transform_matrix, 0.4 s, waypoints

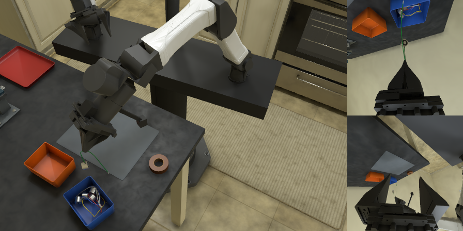R 214 -153 205, 37 51 -78, -56 79 26, 75. L 602 55 217, 72 -41 -56, 51 86 3, 0. Camera 894 413 876, -56 -25 -79, -40 92 0
right matrix: -0.745 -0.556 0.369 0.214 -0.337 0.791 0.512 -0.153 -0.576 0.257 -0.776 0.205; gripper: 0.075
left matrix: -0.471 0.511 0.719 0.602 0.310 0.859 -0.408 0.055 -0.826 0.031 -0.563 0.217; gripper: 0.000

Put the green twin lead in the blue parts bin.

right matrix: -0.745 -0.556 0.368 0.213 -0.337 0.790 0.512 -0.152 -0.575 0.257 -0.777 0.204
left matrix: -0.395 0.472 0.788 0.670 0.246 0.881 -0.404 0.066 -0.885 0.034 -0.464 0.235
